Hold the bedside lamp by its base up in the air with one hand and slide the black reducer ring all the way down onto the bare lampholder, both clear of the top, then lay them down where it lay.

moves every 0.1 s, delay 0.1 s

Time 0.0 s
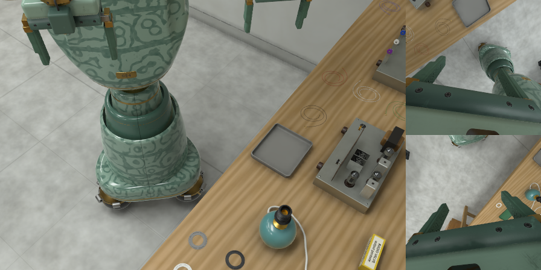C553 R448614380500600501599500512110e380570401 L543633428499600501401499488110e565574497

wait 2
L502499498499500501500
L504499495497499503500
L507498491495498506500e511517503
R500499501 L510498487493498508500e515525503
L513499483491497510500e517530501
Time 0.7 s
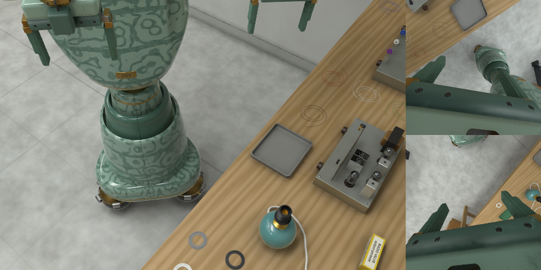C553 R448614380500600501599500512110e380570401 L545632425492599494401491486110e569581498

L515500479490497511500e520536498
L515502475490498513500e521541493
L515505471490499514500e520544487
L513508466490500514500e519548480
L509510461491501514500e517549472
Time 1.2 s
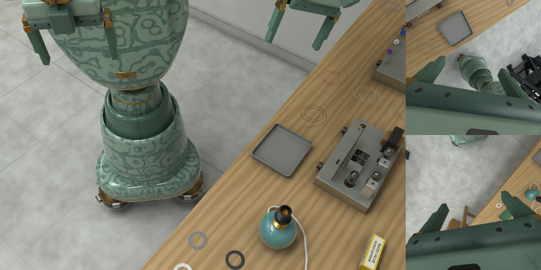C553 R448614380500600501599500512110e380570401 L553634410468592476407465487110e580602493

L503512455492502513500e514548461
L496514449493504512500e510546452
L488514444495505510500e503539443
L480513441497505508500e496529437
L472511439500504504500e490515435
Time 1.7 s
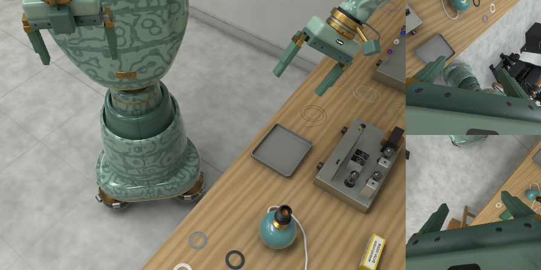C553 R448614380500600501599500512110e380570401 L550640383448580471416445498110e583624466

L466510441504503501500e483506432
L462507442506501496500e476497431
L461504446507498492500e471488436
L463499451507495487500e467479442
L466493456505494484500e464473449
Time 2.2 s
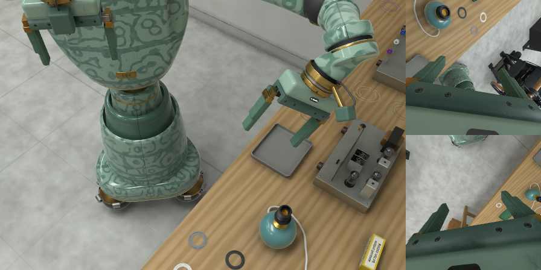C553 R448614380500600501599500512110e380570401 L533644357452586481413450494110e573623437

L470488462503493482500e462469456
L475483467501492481500e462467466
L480478472499491481500e462465472
L485476477497491482500e465470478
L489476481496492483500e469474485
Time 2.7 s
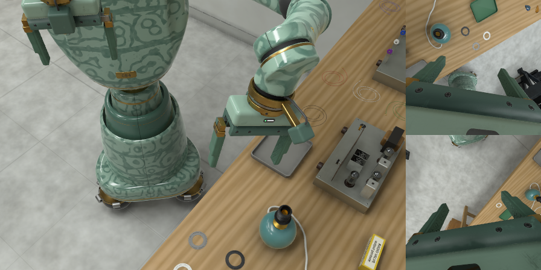C553 R448614380500600501599500512110e380570401 L518635338488597480403484480110e549604413

L492477485496493486500e473475490
L494479489496494489500
L497484494496495492500
L498491497498497495500
L500495499499499498500
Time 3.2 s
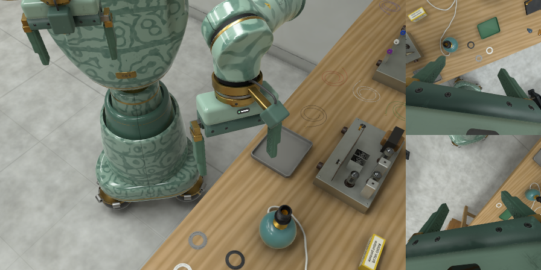C553 R447614380500600501599500512110e380570401 L516627332507596474404499471110e540596410

L500499500
hold
hold
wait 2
R500501501 L500500500
R500504500e500504498 L500504500e501504499
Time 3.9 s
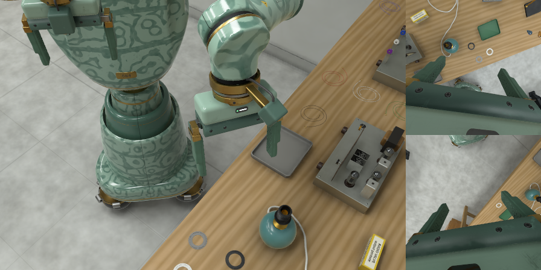C553 R448614380500600501599500512110e380570401 L516626332508596474404500471110e539595410

R500509500e499509496 L500509500e502510498
R500514499e499515495 L500515500e504516496
R500518499e499519494 L500518499e506520496
R500521500501500500500e498523492 L500522499e507523495
R500524500e498524490 L500525500501500500500e508524495
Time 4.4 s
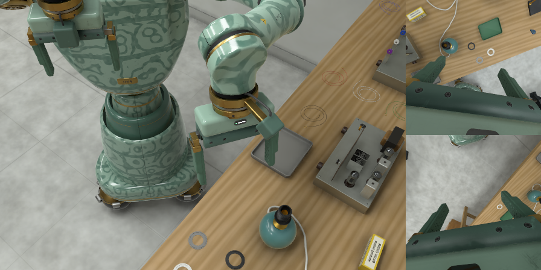C553 R448622379500600501599500512110e379579398 L516635331508596474404500471110e542604408

R500526500e498524490 L500526501e508524495
R500524500e498523491 L500524500e508522496
R500522501e498523491 L499522500e508522495
R500521501e499523491 L500521500e508521495
R500523500e499524490 L500522500e508522495
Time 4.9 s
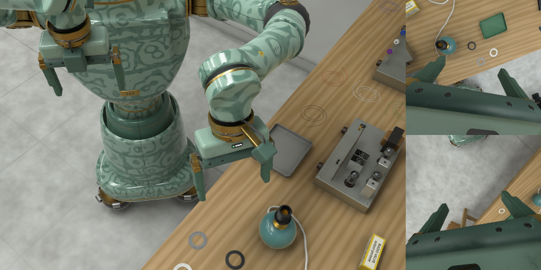C553 R448635379500600501599500512110e378591393 L516648331508596475404500470110e546616406

R500522500e499524490 L500522500e508522495
R499521500e499524490 L500521500e508522495
R499521501e499523490 L500522500e508522495
R500521501e499522490 L499521501e507520495
R500520501e500521491 L499520501e507518496
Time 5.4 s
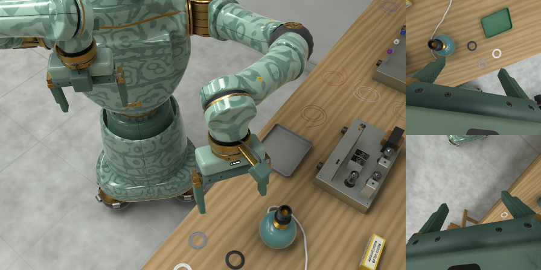C553 R448647379500600501599500512110e377603387 L516660331508596475404501471110e550627403

R500521501e500522490 L500520501e507519496
R500519501501500500500e500521491 L500519500e506519495
R500519500e500521491 L500519500e506518496
R500519501e500522490 L500519501e507519495
R500520501e500522490 L499520501e507519496
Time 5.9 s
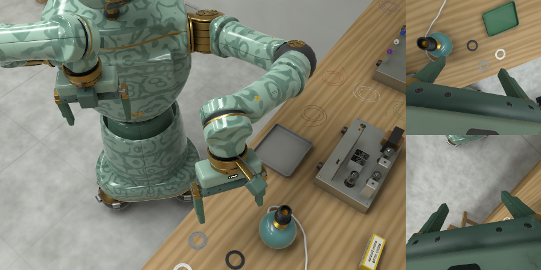C553 R448658379500600502599500512110e377615383 L516671331508596475404501470110e553637401

R500520501e500522490 L499520501e506519496
R499519501e500522490 L500519501e506518496
R500519501e500522490 L500518500e506518496
R500520501e501522490 L499520501e506519496
R500520501e501522490 L500520501e507519496
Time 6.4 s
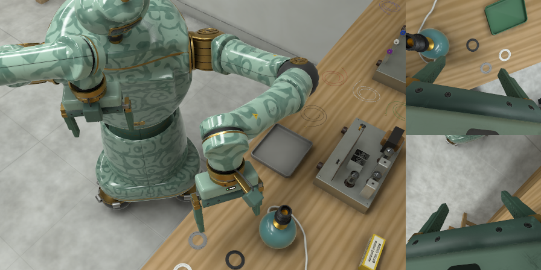C553 R448668379500600502599500512110e377626377 L516682331508596475404501471110e557647398

R500521502e501523489 L500520501e507519496
R500520502e501523489 L499518501e506518496
R499518502499500500500e501522490 L499517502500500501500e506517497
R500515502e502521491 L500514502e506516498
R500511503e502516493 L500510502499500500500e504511499
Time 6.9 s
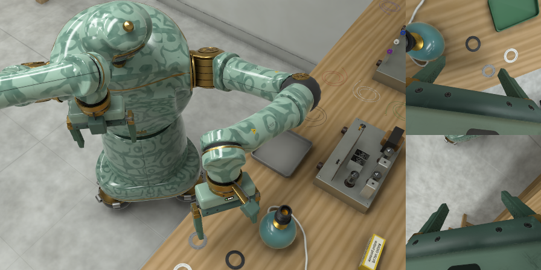C553 R448679379500600501599500512110e377638372 L516691332508596474405500470110e560656397

R500506503e501509496 L499505502
Re500503498 L499499502
hold
R500501501500500500500
R500501500
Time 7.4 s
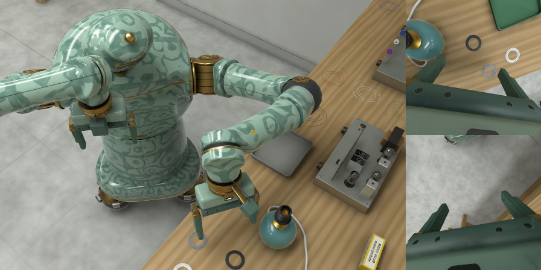C553 R448680380500600501599500512110e378640371 L516692332508596474404500470110e560657397

hold
R500499500500501499500 L500500501500500500492
R503500499502504497500e500511492 L501501498501500500500
R507502498504507495500 L502503495503500501493
R510503497507511492500e500521486 L503505493505500502500
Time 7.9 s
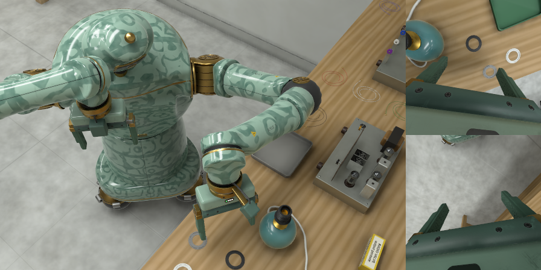C553 R448680379503600503600497508110e377642370 L516693331508596475405500470095e560657396

R512502497508514491500e497523486 L504505492506500502492
R513502497509515490500 L504505491506500502500
R514503496509515489500 L505505491506500502493
R514502496508515489500 L505505491506500502500
R513502496508515490500 L504505491506500502493
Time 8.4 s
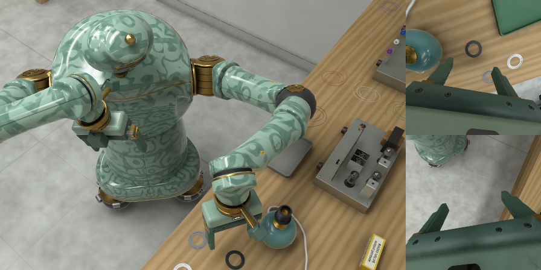C553 R456682377524596515595479478110e376655362 L518696326504599487405500470080e556659391

R514501496508515490500 L503507492506500502500
R514501495509515489500 L504507492506500501492
R513501495509515489500 L503508494506500501500
R513501495508515489500 L503510495506500502493
R514501495508514490500 L503512495504500501500
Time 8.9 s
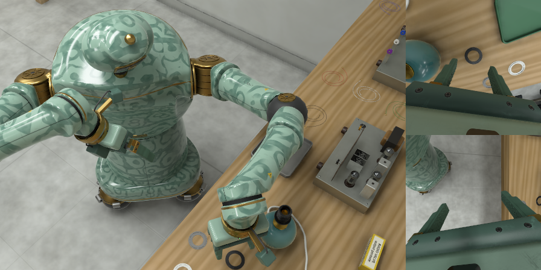C553 R462682374544588519582469452110e374664359 L520700322501600497404500471058e552661387

R514501495508514490500 L503513496
R513501494509515489500 L501513497
R513501494509515489500 L500511499
R513500494508515489500 L500509500
R513500494508515490500 L500506501
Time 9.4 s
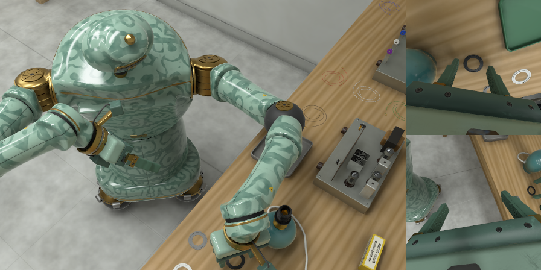C553 R470683371566574516557465426110e371677357 L521707320500600500404500471058e551665385

R513500494508515490500
R512501494508515490500
R512500493508515489500
R512500493508514489500
R512500493508514489500
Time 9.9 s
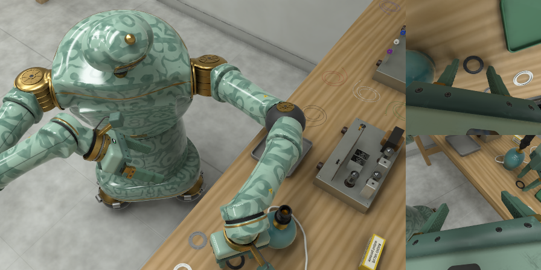C553 R477684367581558506528469409110e370687356 L521707320500600500404500471058e551666385

R512500493509515490500
R512500493509515490500
R512500493508515490500
R511500492508515490500
R511501493508515490500
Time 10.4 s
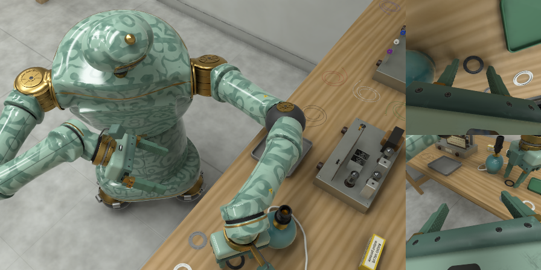C553 R483684363589544492501480402110e371694356 L521707320500600500404500471058e551666385

R511501493508515489500
R511500492508515489500
R513501490508513490500
R519504487506511492500
R532508481504507496500
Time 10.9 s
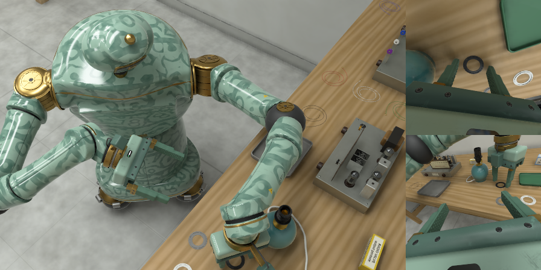C553 R489685358592530474474497404110e377703356 L521707320500600500404500471058e551666385

R541511477501503499500
R542512477
R535510481
R526507486
R518505490
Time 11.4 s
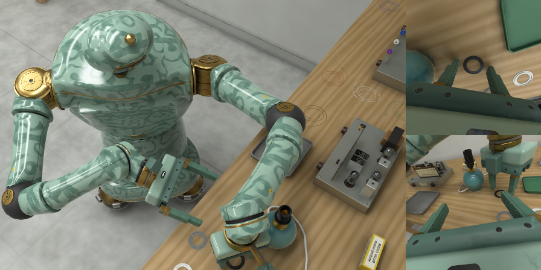C553 R508690347591529471470500405110e393707356 L521707320500600500404500471058e551666385

R509502495
hold
R500499500
hold
hold
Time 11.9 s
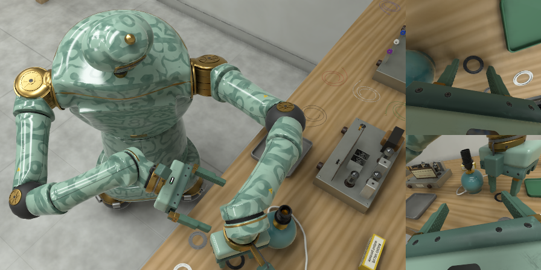C553 R512691344591528471470500405110e397708357 L521707320500600500404500471058e551666385

hold
R499498502
hold
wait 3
L500501501
L500503501
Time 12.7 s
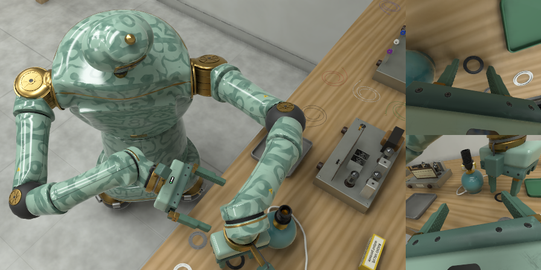C553 R512691345591528471470500405110e397707356 L521707320500600500404500471058e551666385

L500505501
L499505501
L500505501
L500499501
hold
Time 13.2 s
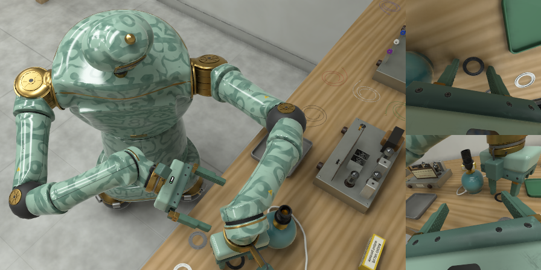C553 R512691345591528471470500405110e397707357 L521709320500600499404500470058e552667385

hold
hold
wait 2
L500500501
L500501501500500500460
L500501501500500500460
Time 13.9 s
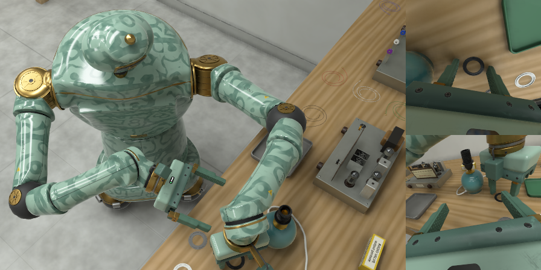C553 R512691345591528471470500405110e397707356 L521709320500600500404500470056e552667385

L500501501500500500460
L500501501500500500490
L500501500500500500490
L500501500500500500490
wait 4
L500492501
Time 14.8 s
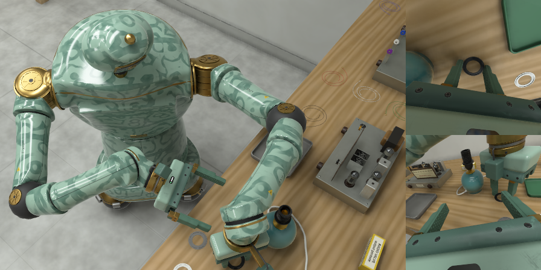C553 R512691345591528471470500405110e397708356 L521709320500600500404500470043e552667385

R501500500 L500482501
R508500499 L500468500499500500500
R517502497 L500458500497500499500
R526503495 L500451499493500497500
R530505493 L501446498489500496500
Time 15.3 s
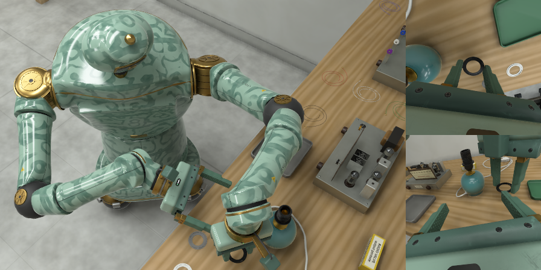C553 R518692343591529471470500405110e403707357 L521693320502600495404500470043e548658386

R533505492 L501444498487500496500
R533506491 L501444498487500496500
R533508491 L504444500487500496500
R532509491 L509446504487500496500
R532510491e528493510 L519452511487501496500
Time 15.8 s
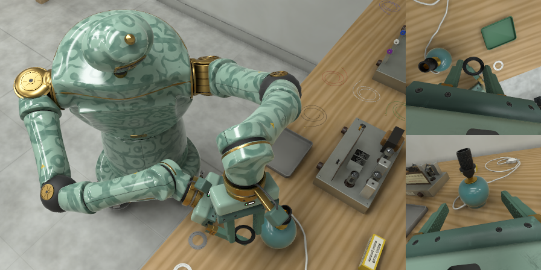C553 R535696338591529471470500405110e418706362 L523664319508596472404500471043e546646393

R532510491e526486509 L527459518487500496500e522496521
R528508492e523483508 L531472521489500497500e529504521
R524506493e521485509 L530484520491500498500
R517504494e517490509 L524492517495500498500
R512503496e513495508 L517496514498500499500
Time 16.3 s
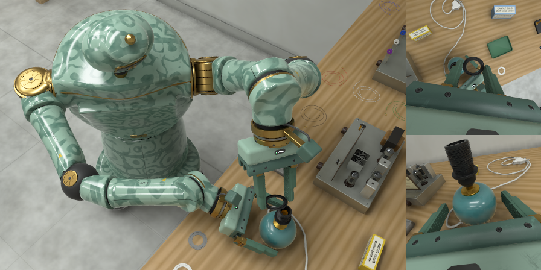C553 R549701334591529471470500405110e430699366 L537651329513588455404499471043e559646404

R506501498e508497504 L509499508
hold
hold
hold
hold
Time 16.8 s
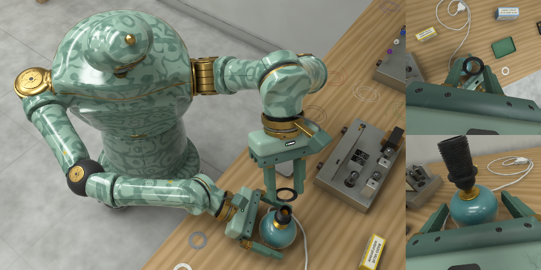C553 R551701333591529471470500405110e432698367 L540651330513588455404499471043e561647405

hold
R500500500500500500460
R500499501500500500460
R500499501500500500460
R500499501500500500490
R500499501500500500490
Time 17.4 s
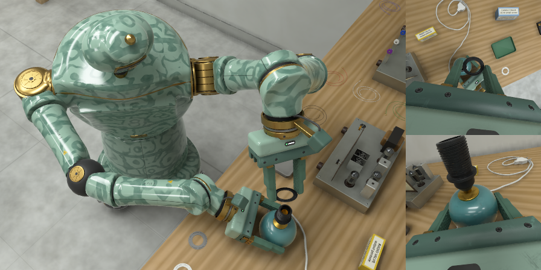C553 R551701333591529471469500405083e432698367 L540651330513588455404499471043e561647405

R500499501500500500490
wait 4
R500490501 L496498502
R500481501499500500500 L493498503
R499473500495500498500 L494498503500499500500
R498471499491500497500
R496472495487500496500
R494473493484500495500
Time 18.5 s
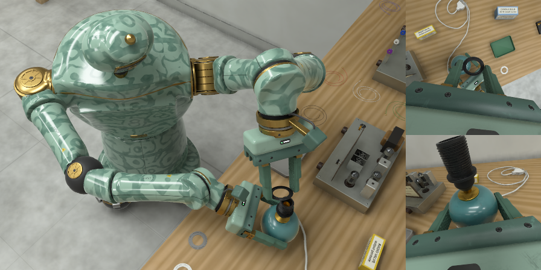C553 R551691332592524469469493405083e432694366 L538651331513588455404499470043e560646405

R492475488482500495500
R490479486482500495500
R489485485484500495500
R490490486487500495500
R493494490490500497500
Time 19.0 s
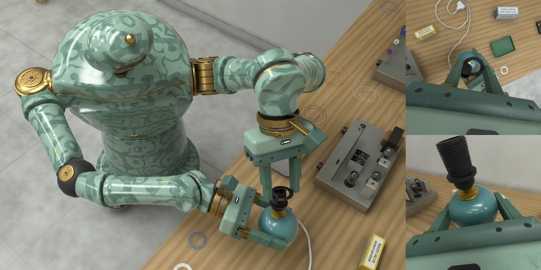C553 R546681325593506464468467411083e427695364 L538651331513588455404499470043e560646405

R494496493493500498500
R496497497
R498498499499500499500
hold
hold
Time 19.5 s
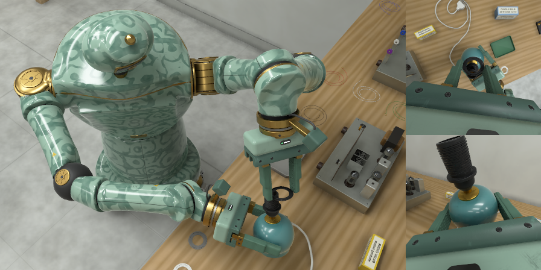C553 R544680322593500464467461414083e426696363 L538651331513588455404499470043e560646405

L496503508
L493507514
L492509515
L493510512
L495509508
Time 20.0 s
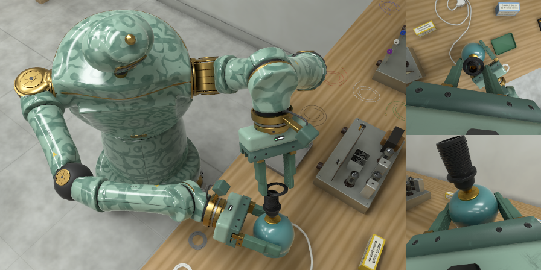C553 R544680322593500464467461414083e426696363 L536654335513588455405499470043e564647409

L498507504e505508499
L499505501e503509495
L499503500e502507497
Le500502498
hold
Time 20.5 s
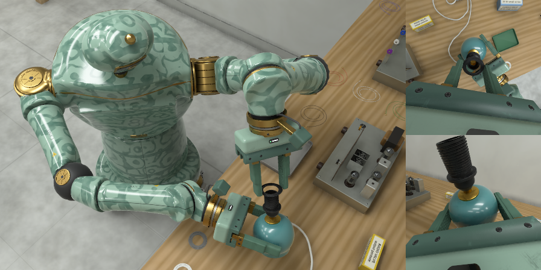C553 R544681322593500464467461414083e426696363 L535658336513588455405499470043e565650408

hold
hold
hold
L500500501
L500501500
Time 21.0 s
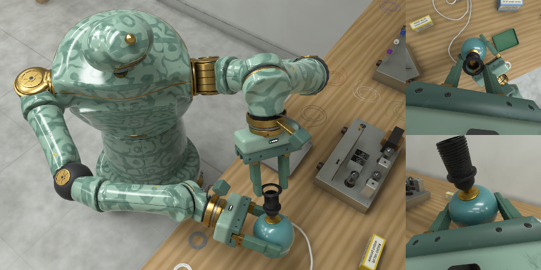C553 R544680322593500464467461414083e426696363 L535657336513588455405499470043e565650408

L500503499
L500504499
L501504499
L501503499
R500498501 L500503498
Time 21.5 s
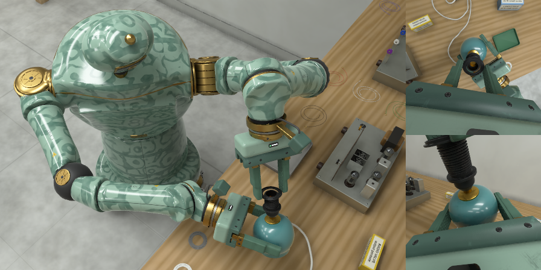C553 R544680322593500464467461414083e426696363 L535660335513588455404499470043e566652407

L500504498
L500504499
L500504499
L500503499
L500503499
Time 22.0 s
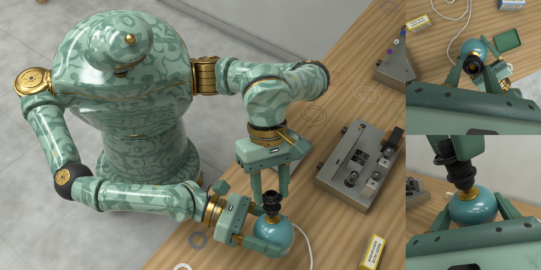C553 R544680322593500464467461414083e426696363 L535662334513588455405499470043e566653406

L500504499
L500504499
L500504498
L500503498
L500503499
